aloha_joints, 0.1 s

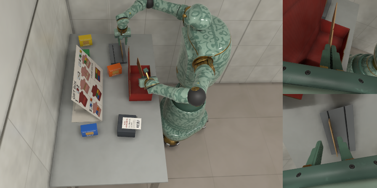R joints 99 33 -86 87 -127 115 -79, 539 -170 1001, -1 1 -100, 100 10 -1, 36. L joints -28 122 18 127 -17 27 -97, 411 170 1033, 16 -78 -60, -98 -18 -3, 2. Torso joints 307. Base. Camera 563 1187 2352, -8 -56 -83, -100 6 5
[-0.488, 2.125, 0.314, 2.223, -0.294, 0.477, -1.697, 0.02, 1.722, 0.577, -1.503, 1.526, -2.225, 2.011, -1.386, 0.33, 0.307, 0.000, 0.000, 0.000]

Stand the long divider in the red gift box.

[-0.435, 2.138, 0.251, 2.278, -0.266, 0.383, -1.612, 0.00, 1.723, 0.575, -1.504, 1.521, -2.224, 2.012, -1.387, 0.33, 0.307, 0.000, 0.000, 0.000]
